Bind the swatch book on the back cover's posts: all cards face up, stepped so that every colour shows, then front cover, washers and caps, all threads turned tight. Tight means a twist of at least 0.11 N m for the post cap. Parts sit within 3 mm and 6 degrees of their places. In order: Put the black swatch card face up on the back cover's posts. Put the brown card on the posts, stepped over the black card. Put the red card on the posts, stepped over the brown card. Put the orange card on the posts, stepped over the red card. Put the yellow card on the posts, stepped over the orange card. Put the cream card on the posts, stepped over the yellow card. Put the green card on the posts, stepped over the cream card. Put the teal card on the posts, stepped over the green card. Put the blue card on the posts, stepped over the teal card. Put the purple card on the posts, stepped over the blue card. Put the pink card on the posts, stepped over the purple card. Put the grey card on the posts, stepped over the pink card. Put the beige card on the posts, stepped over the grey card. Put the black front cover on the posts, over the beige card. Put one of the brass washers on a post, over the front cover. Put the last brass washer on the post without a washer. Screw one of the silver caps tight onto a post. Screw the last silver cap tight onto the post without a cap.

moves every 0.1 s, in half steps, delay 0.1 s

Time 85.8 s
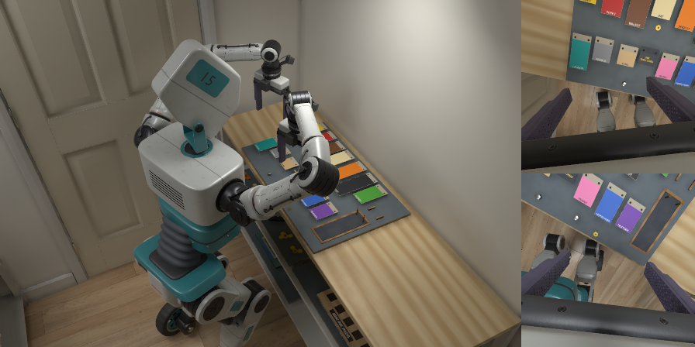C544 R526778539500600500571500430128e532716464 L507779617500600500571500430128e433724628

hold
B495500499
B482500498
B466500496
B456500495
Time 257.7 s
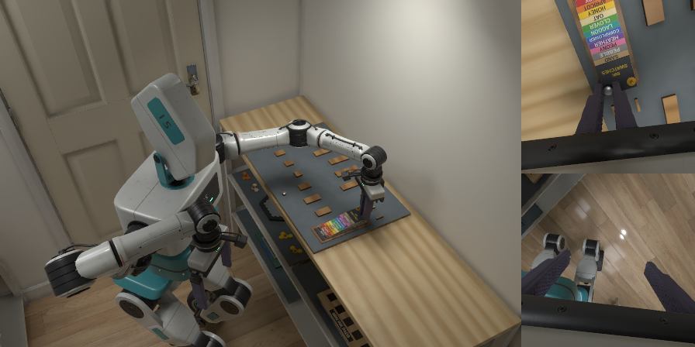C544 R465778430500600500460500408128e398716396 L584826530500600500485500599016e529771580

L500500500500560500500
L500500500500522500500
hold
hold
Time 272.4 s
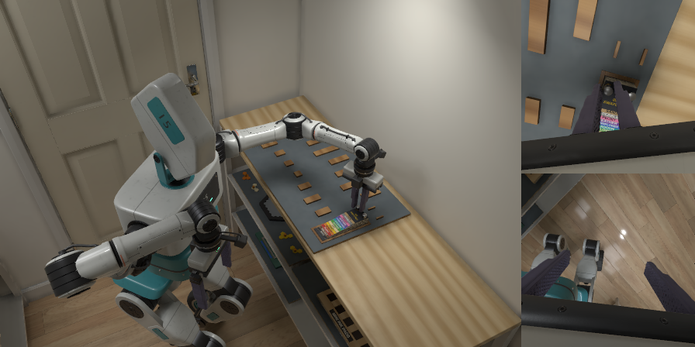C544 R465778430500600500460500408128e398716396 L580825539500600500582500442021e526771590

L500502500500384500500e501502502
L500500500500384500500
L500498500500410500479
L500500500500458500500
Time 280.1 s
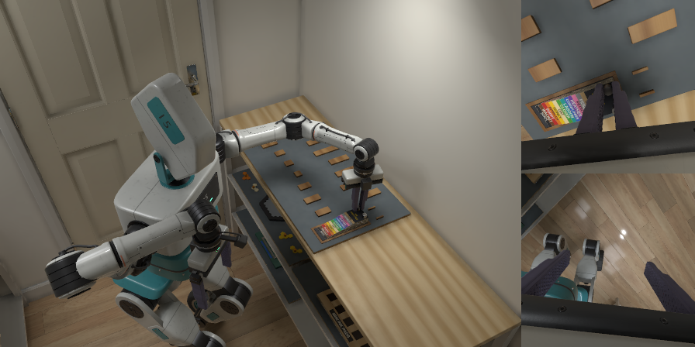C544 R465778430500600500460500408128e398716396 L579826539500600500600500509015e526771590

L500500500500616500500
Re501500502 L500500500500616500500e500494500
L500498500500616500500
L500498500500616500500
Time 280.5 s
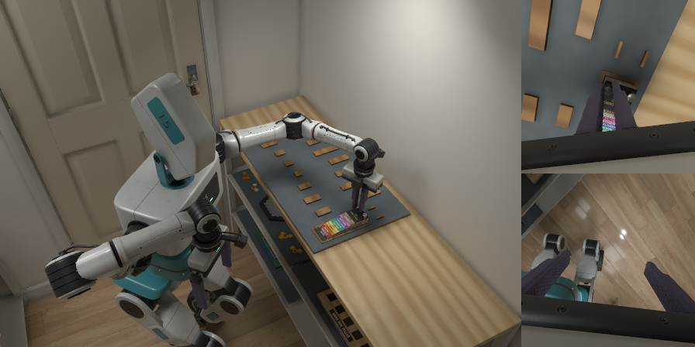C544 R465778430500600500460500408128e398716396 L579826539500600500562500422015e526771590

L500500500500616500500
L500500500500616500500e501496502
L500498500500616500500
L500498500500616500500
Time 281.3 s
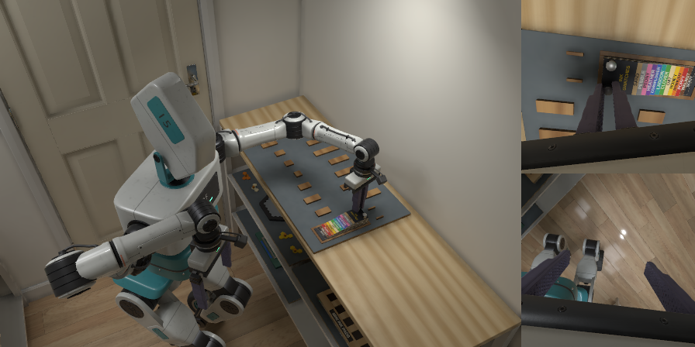C544 R465778430500600500460500408128e398716396 L579826539500600500416500445015e526770590

L500500500500616500500
L500498500500616500500
Re500502500 L500500500500616500500e498494501
L500500500500616500500
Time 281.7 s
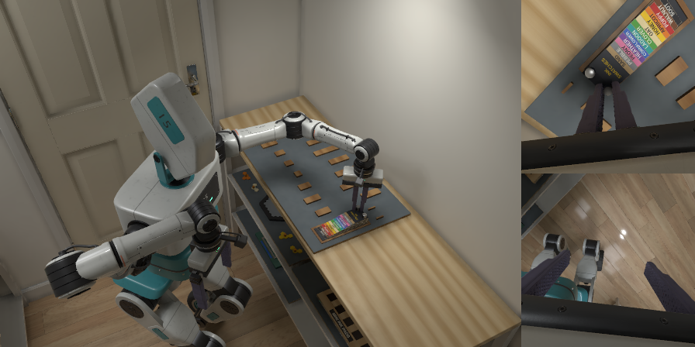C544 R465778430500600500460500408128e398716396 L579826539500600500405500530015e526770590

L500500500500616500500
L500500500500618500500
L500500500500618500500e498496501
L500500500500616500500
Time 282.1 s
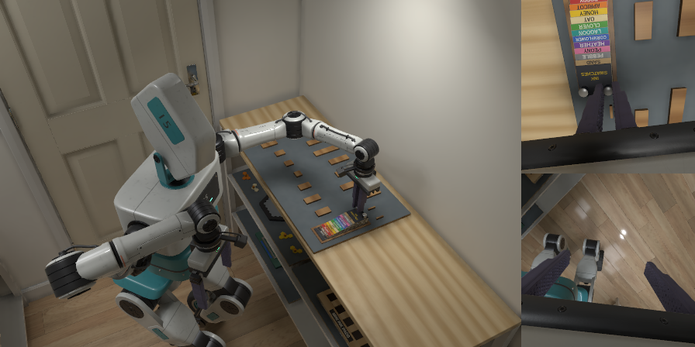C544 R465778430500600500460500408128e398716396 L579826539500600500463500593015e526770590

L500500500500616500500
L500500500500608500500
L500498500500568500500
hold
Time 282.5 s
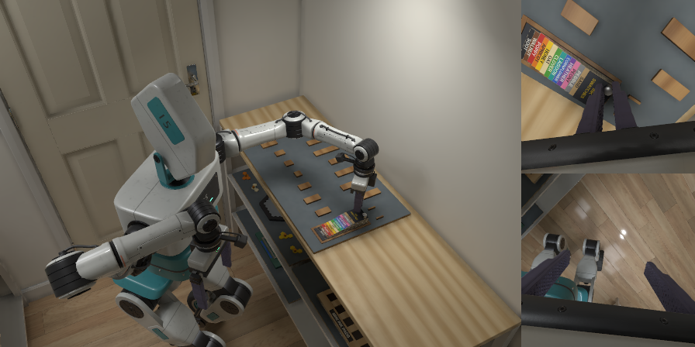C544 R465778430500600500460500408128e398716396 L579826539500600500546500589015e526770590

hold
L502500499500500500500
hold
hold
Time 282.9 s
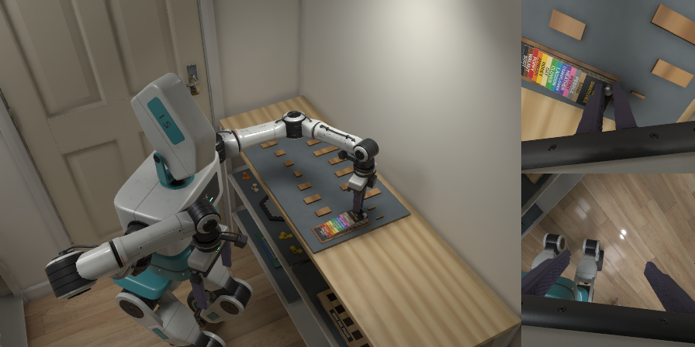C544 R465778430500600500460500408128e398716396 L579826539500600500555500583015e526770590

L500500500500500500510
L500500500500500500506
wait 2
L500500500500492500500
L500500500500450500500e498494501
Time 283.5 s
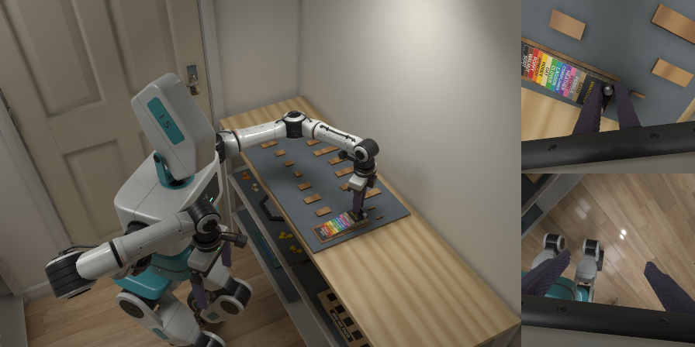C544 R465778430500600500460500408128e398716396 L579826539500600500555500584021e526770590

L500500500500406500500
L501500502500388500500
L500500500500384500500
L500500500500384500500e498498501
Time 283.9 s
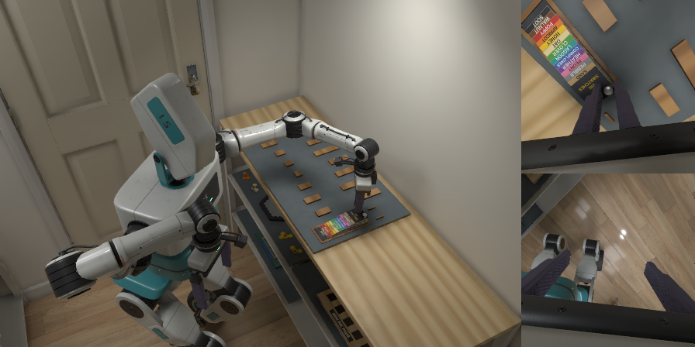C544 R465778430500600500460500408128e398716396 L579826539500600500500500600021e526770590

L500500500500384500500
L500500500500384500500
L500500500500384500500
Re500502500 L500500500500384500500e500496500
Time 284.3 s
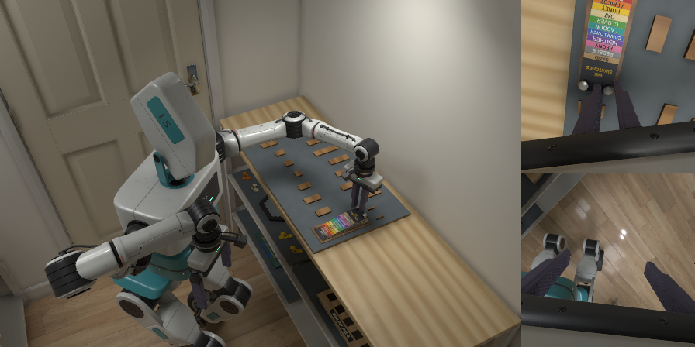C544 R465778430500600500460500408128e398716396 L580826539500600500423500563021e526770590

L500500500500384500500
L500500500500384500500
L500500500500384500500
Re500502500 L500500500500382500500e500498500
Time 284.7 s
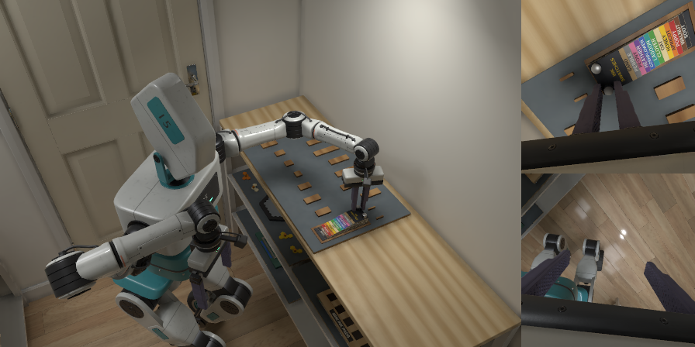C544 R465778430500600500460500408128e398716396 L580826539500600500402500480021e526770590

L500500500500382500500
L500500500500384500500
L499500498498384501500
Re500500500 L500500500498384501500e500498500
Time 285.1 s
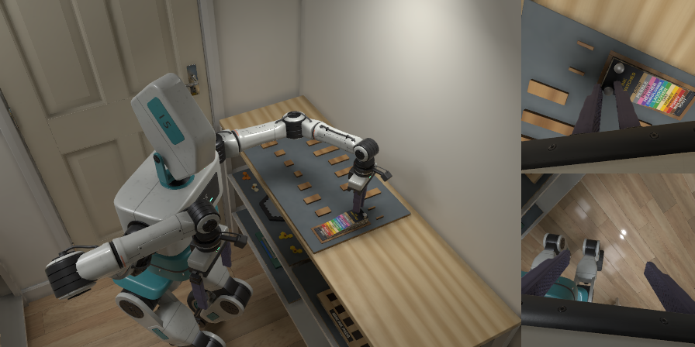C544 R465778430500600500460500408128e398716396 L580826539501600500454500411021e526771590

L498500501500384500500
L498500501500384500500
L500500500500384500500
L500500500500384500500e502498499
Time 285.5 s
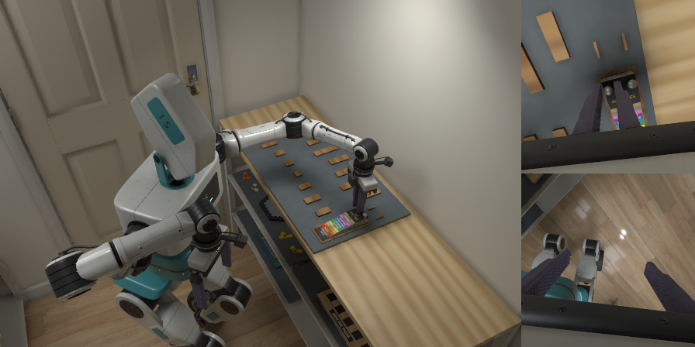C544 R465778430500600500460500408128e398716396 L579826539500600500549500413021e526771590

L500500500500384500500
L500500500500384500500
Re500502500 L500502500498384501500e500500500
L500500500500382500500
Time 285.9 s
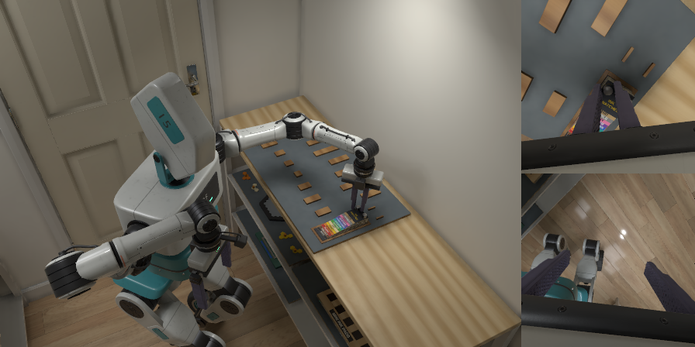C544 R465778430500600500460500408128e398716395 L579826539500600500596500472021e526771590

L500498500500390500479
L500500500500434500500
L501502502500478500500
hold
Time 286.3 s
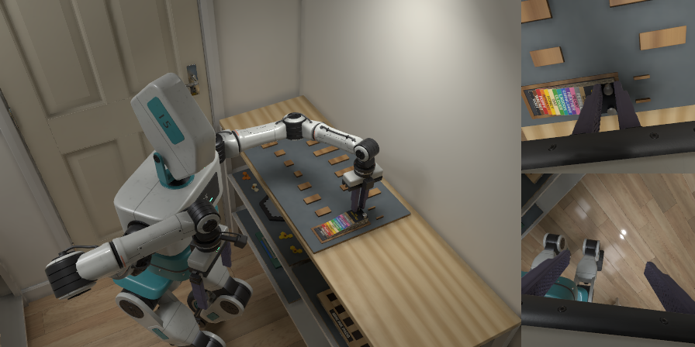C544 R465778430500600500460500408128e398716395 L579826539499600500590500544015e526771590

L502500499499508498500
L502500499499550498500
L502500499500594500500e501494502
L502500499500612500500
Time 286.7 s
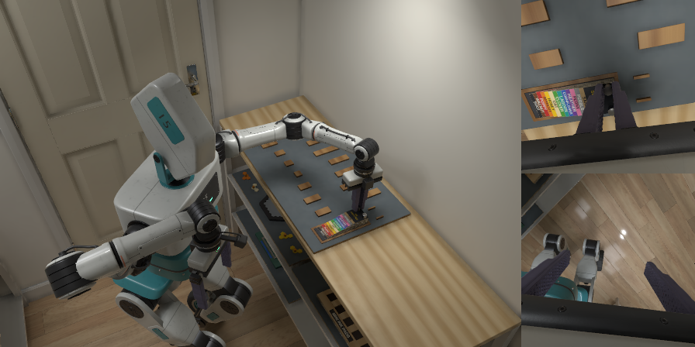C544 R465778430500600500460500408128e398716395 L579826539500600500598500520015e526771590

L500500500500616500500
L500500500500616500500
L500500500500616500500e501496502
L500500500500616500500
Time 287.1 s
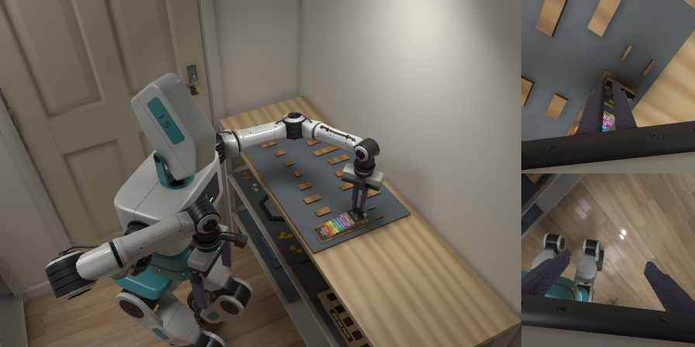C544 R465778430500600500460500408128e398716396 L579826539500600500584500446015e526771590

L500500500500616500500
L500500500500616500500
L500500500500618500500e501496502
L500500500500618500500
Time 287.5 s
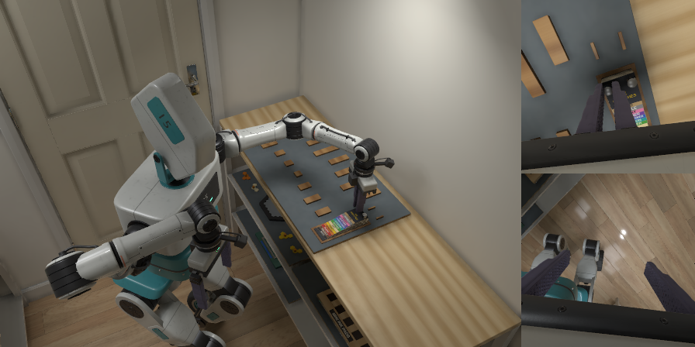C544 R465778430500600500460500408128e398716395 L579826539500600500512500401015e526771590

L500500500500616500500
Re500502500 L500500500500616500500e498496501
L500500500500616500500
L500500500500616500500
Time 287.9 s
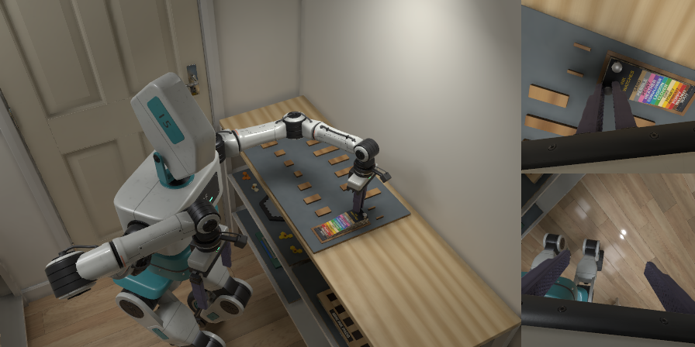C544 R465778430500600500460500408128e398716395 L579826539500600500430500428015e526770590

L500500500500616500500
Re500502500 L500500500500616500500e498496501
Re498496507 L500500500500616500500
L501500502500616500500
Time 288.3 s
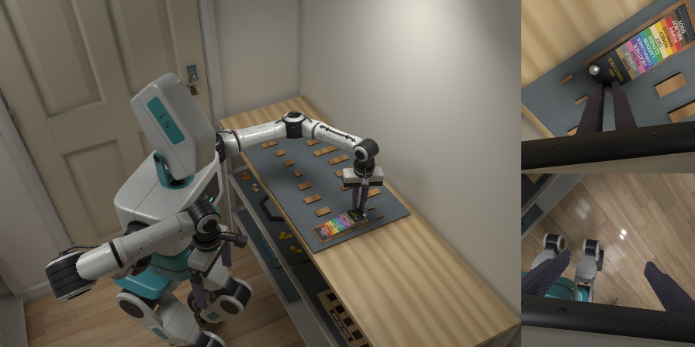C544 R465778430500600500460500408128e398716395 L579826539500600500400500508015e526770590

L501500502500618500500
L501500502500618500500
L500500500500616500500e498496501
L500500500500616500500
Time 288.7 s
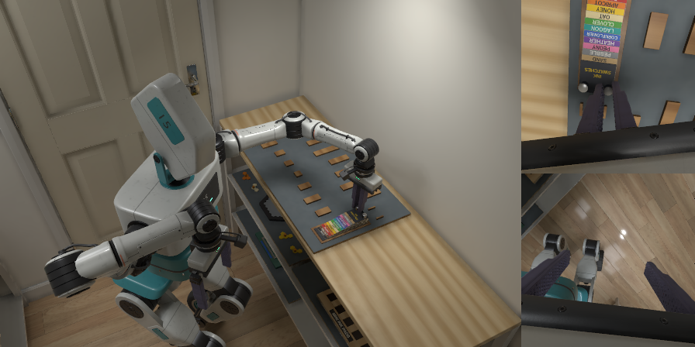C544 R465778430500600500461500408128e398715396 L579826539500600500453500588015e526770590

L500500500500616500500
L502500499500616500500
L502500499500608500500e499496498
L502500499500568500500
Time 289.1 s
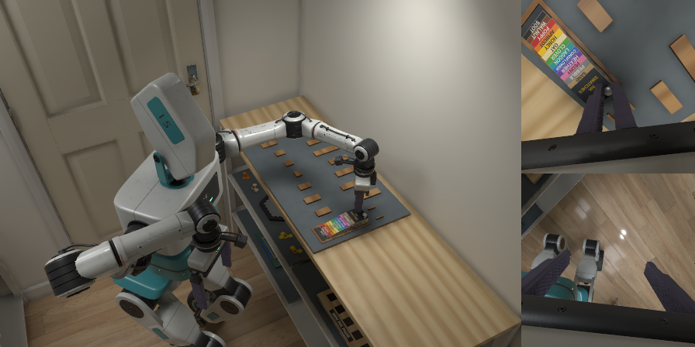C544 R465778430500600500460500408128e398715396 L579826539500600500528500596015e526770590

hold
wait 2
L500500500500500500510
L500500500500500500506
hold
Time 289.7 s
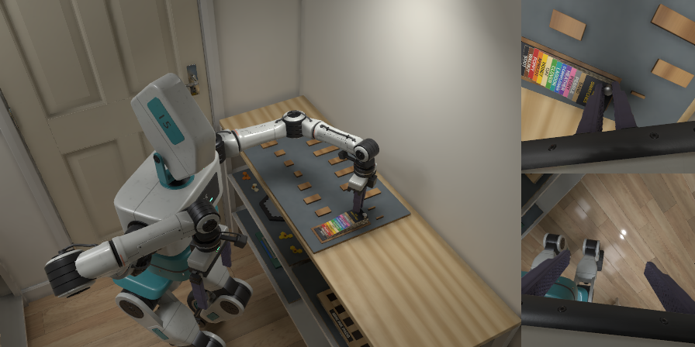C544 R465778430500600500460500408128e398716396 L579826539500600500555500583015e526769590

hold
hold
hold
L500500500500474500500
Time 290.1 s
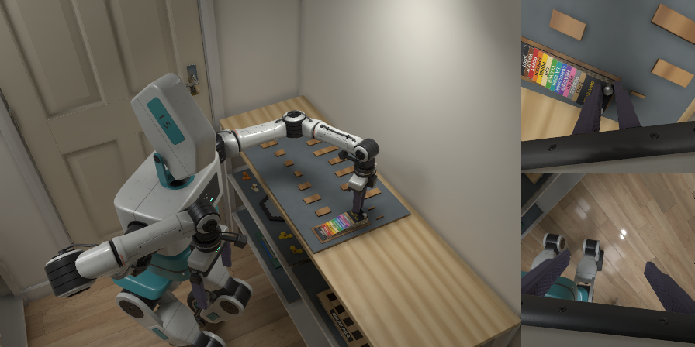C544 R465778430500600500460500408128e398716396 L579826539500600500555500583021e526769590

L500500500500428500500
L500500500500398500500
L500500500500390500500e498496501
L500500500500388500500
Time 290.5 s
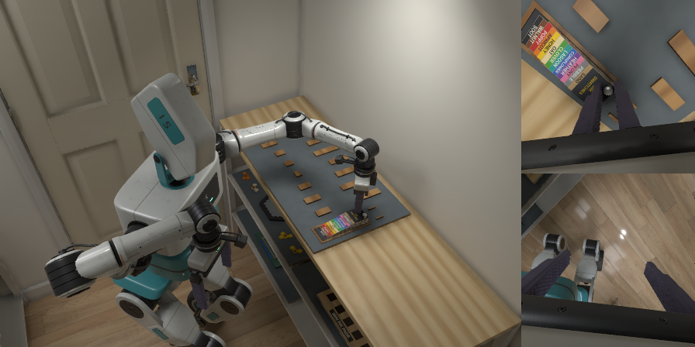C544 R465778430500600500460500408128e398716396 L579826539500600500502500600021e526770590

L500500500500388500500
L500500500500388500500
L501500502502386499500e500500500
L500500500500386500500
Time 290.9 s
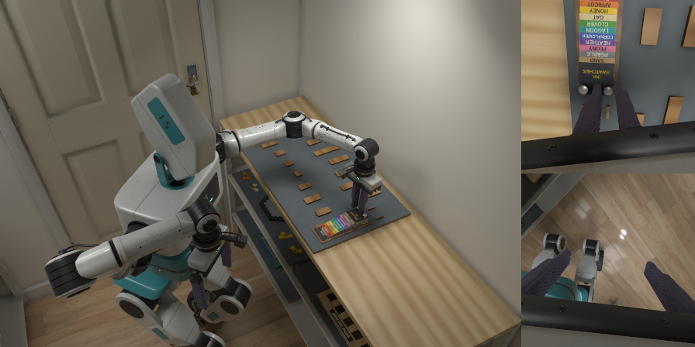C544 R465778430500600500460500408128e398716396 L579826539500600500434500575021e526770590

L500500500500388500500
L500500500500388500500e499498498
L500500500500388500500
L500500500500388500500
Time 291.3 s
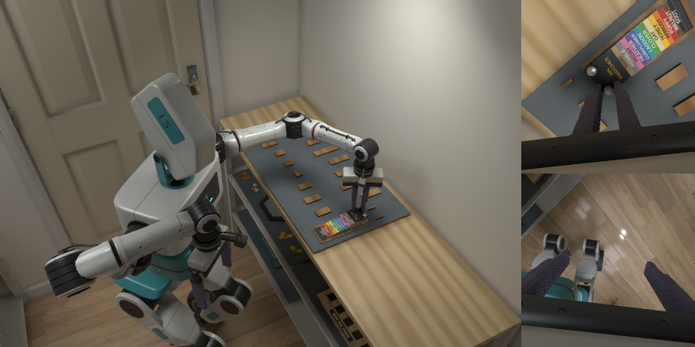C544 R465778430500600500460500408128e398716396 L580826539500600500400500498021e526770590

L500500500500388500500e499498498
L500500500500388500500
L500500500498388501500
L500500500498388501500
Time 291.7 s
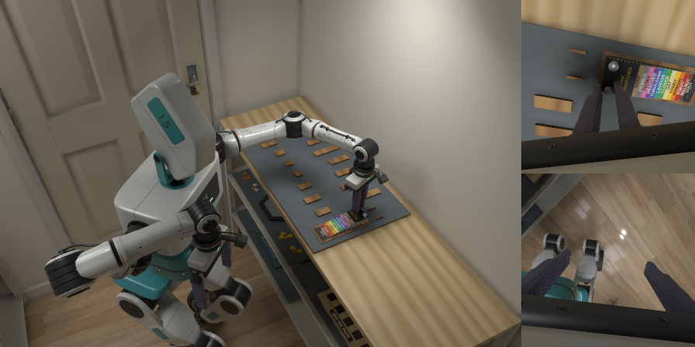C544 R465778430500600500460500408128e398716396 L580826539501600500436501424021e526770590

L500500500500386500500e503500498
L499500498500386500500
L499500498500388500500
L500502500500388500500e502498499
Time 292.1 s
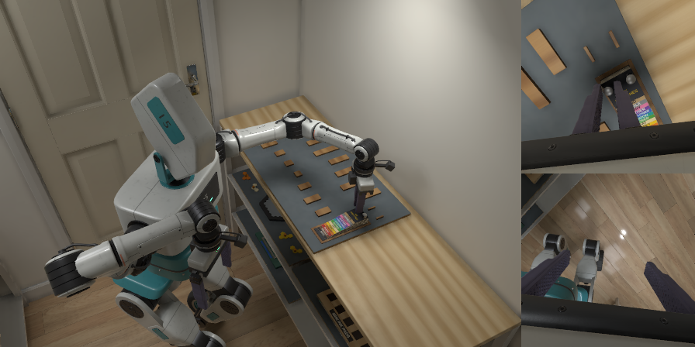C544 R465778430500600500460500408128e398715396 L579826539500600500527500404021e526771590

L501500502500388500500
L500498500500414500479
L498500501498458501500
L500500500
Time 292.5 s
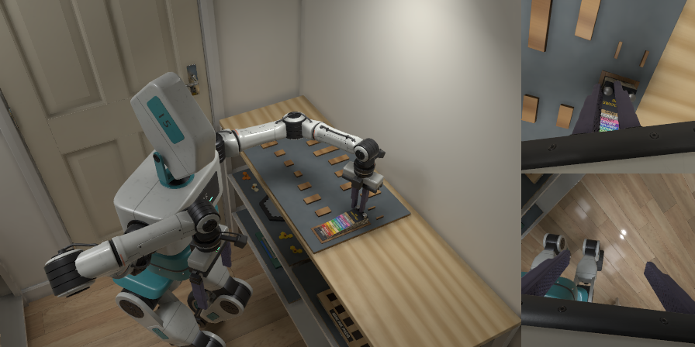C544 R465778430500600500460500408128e398715396 L580826539500600500581500441021e526771590

L500500500500500500500
hold
hold
L500500500500528500500
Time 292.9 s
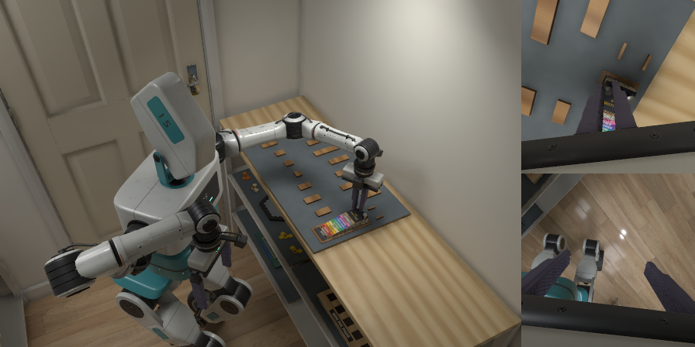C544 R465778430500600500460500408128e398715396 L579826539500600500583500445015e526771590

L500500500500574500500
L500500500500606500500e501496502
L500500500500616500500
L500500500500616500500
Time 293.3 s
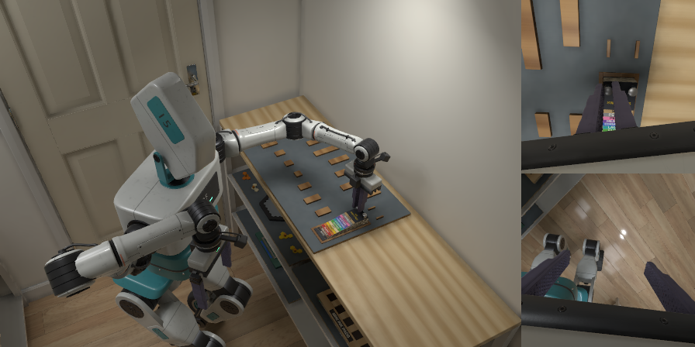C544 R465778430500600500460500408128e398715396 L579826539500600500548500412015e526771590

L500500500500616500500e501496502
L500500500500618500500
L500500500500618500500
L500500500500616500500
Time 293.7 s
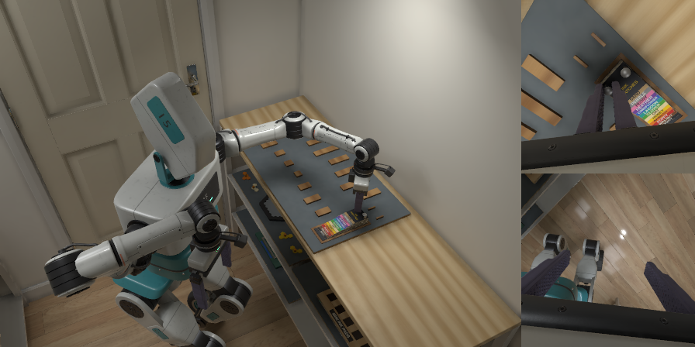C544 R465778430500600500460500408128e398715396 L579826539500600500462500407015e526770590

Re500502500 L500500500500616500500e498494501
L500500500500618500500
L500500500500618500500
L500500500500618500500
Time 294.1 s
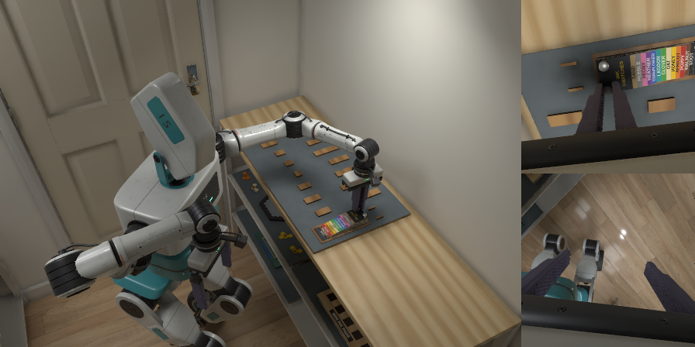C544 R465778430500600500460500408128e398715396 L579826539500600500404500471015e526770590

L500500500500618500500
Re500502500 L500500500500618500500e500494503
L500500500500618500500
L500500500500592500500
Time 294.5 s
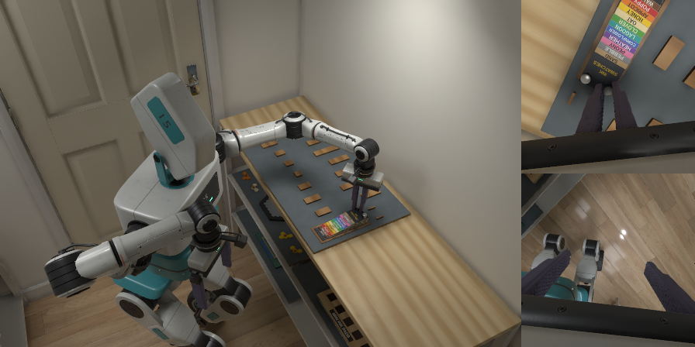C544 R465778430500600500461500408128e398716396 L579826539500600500417500556016e526770590

L500500500500544500500
hold
hold
L500500500500544500500
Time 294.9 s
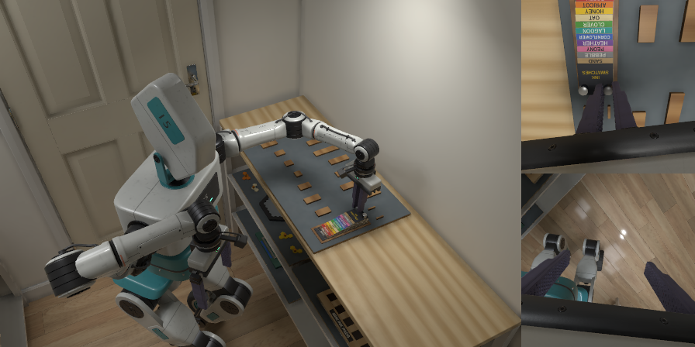C544 R465778430500600500460500408128e398716396 L579826539500600500447500584015e526770590

L500500500500588500500
L500500500500602500500e498496501
L500500500500596500500
L500500500498562501500
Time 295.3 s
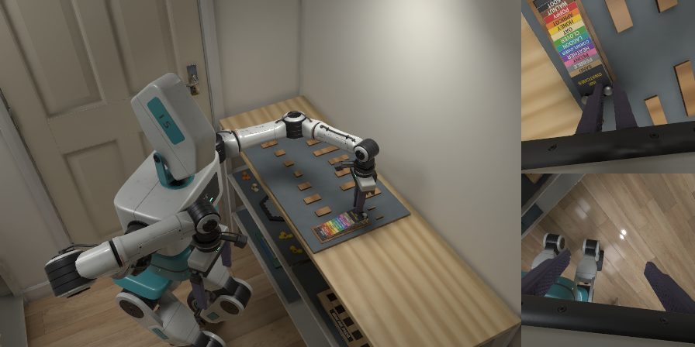C544 R465778430500600500460500408128e398716396 L579826539500600501495499600016e526770590

hold
hold
hold
L500500500500500500510
L500500500500500500508
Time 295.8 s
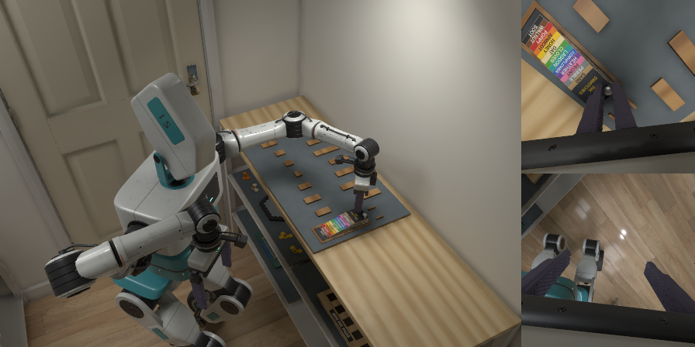C544 R465778430500600500460500408128e398716396 L579826539499600500522500597015e526770590

hold
hold
hold
hold
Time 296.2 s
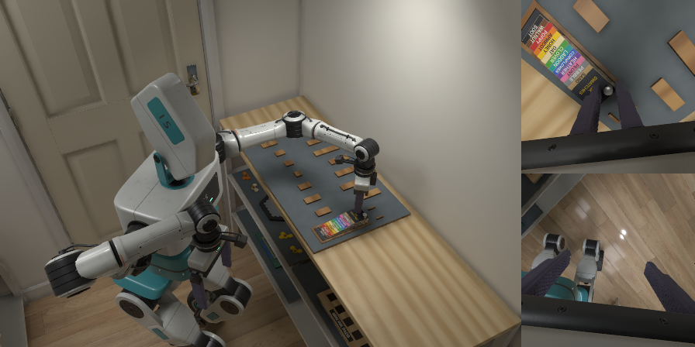C544 R465778430500600500460500408128e398716396 L579826539499600500522500597023e526770590

L500490500
L500472500
L499446498500500500540
L495418496500500500540
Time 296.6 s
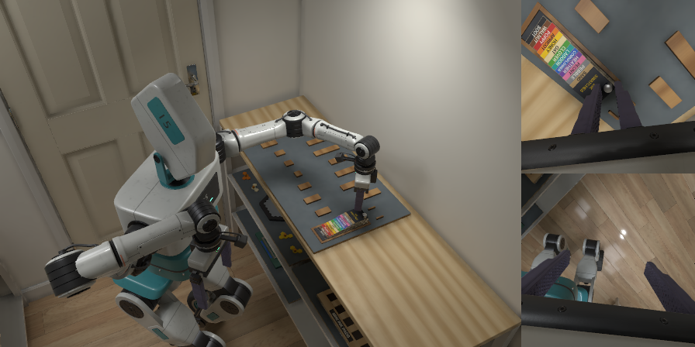C544 R465778430500600500460500408128e398716396 L579820539500600500522500597023e526767589

L478406491500500500540e500458493
L456412480502500499540e492454503
L444428474502500499540e491448504
L445444476500500500540e488448507
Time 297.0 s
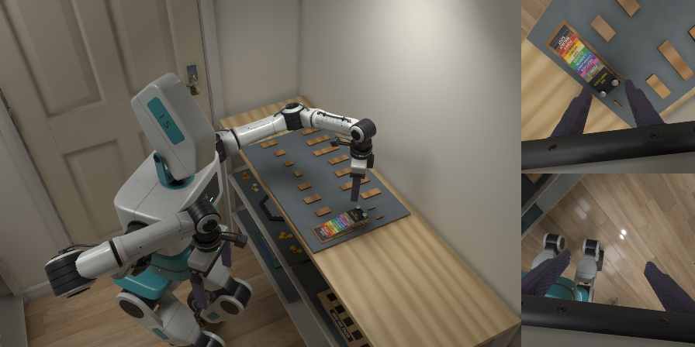C544 R465778430500600500460500408128e398716396 L571801535501600500522499597063e525757589

L460462483500500503540e488462507
L481484491500500503540
L496498498500500503531
hold
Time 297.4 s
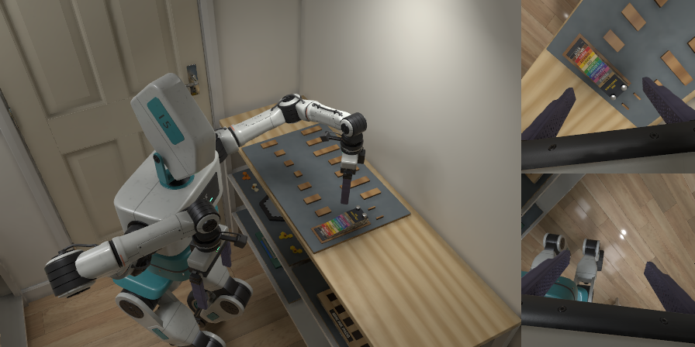C544 R465778430500600500460500408128e398716396 L566796533500600500523500597125e524752590

hold
hold
hold
hold
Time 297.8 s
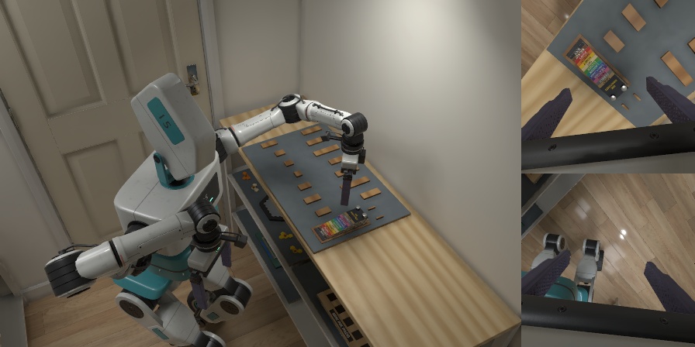C544 R465778430500600500460500408128e398716396 L566796533499600500522500597127e524752590

hold
hold
hold
hold
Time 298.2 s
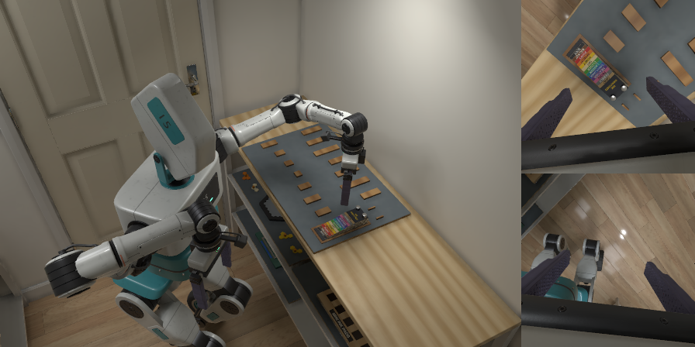C544 R465778430500600500460500408128e398716396 L566796533499600500522500597127e524752590

done
